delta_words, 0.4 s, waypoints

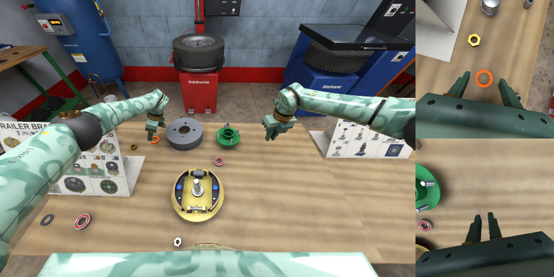R 282 475 404, 0 100 0, 99 0 16, 16. L -284 521 472, -39 92 -1, -2 1 100, 64. Base. Head 0 50. Camera 582, 0 77 64, 100 0 0

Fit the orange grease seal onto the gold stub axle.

R right 0 tipaway 0 L down 41 away 2 cw 1 B500500500
